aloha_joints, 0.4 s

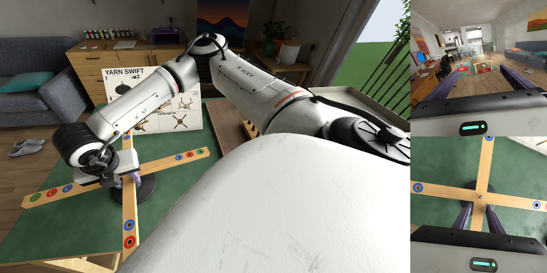R joints 96 30 -107 110 -106 83 116, 466 -147 88, 24 -18 -95, -57 -82 1, 44. L joints -42 19 134 102 -67 89 -40, 2 657 388, 90 42 -7, 42 -91 0, 128. Torso joints 345. Base. Head -55 44. Camera 117 -67 538, 41 -59 -69, -82 -57 0
[-0.741, 0.339, 2.332, 1.775, -1.170, 1.560, -0.689, 1.00, 1.676, 0.528, -1.872, 1.914, -1.847, 1.447, 2.032, 0.35, 0.345, 0.000, 0.000, 0.000, -0.960, 0.767]

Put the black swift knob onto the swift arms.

[-0.742, 0.338, 2.333, 1.777, -1.169, 1.560, -0.688, 1.00, 1.730, 0.584, -1.841, 1.955, -1.799, 1.493, 2.004, 0.35, 0.345, 0.000, 0.000, 0.000, -0.958, 0.767]
